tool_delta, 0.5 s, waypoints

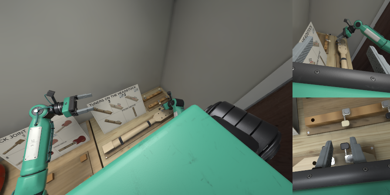R 163 746 511, -31 81 50, 85 0 53, 35. L -318 449 330, 89 14 43, 44 -14 -89, 110. Base. Camera 1704, 0 78 63, 100 0 0

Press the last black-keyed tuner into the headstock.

R565613558500466500500 L500499501500500500500 B500500500
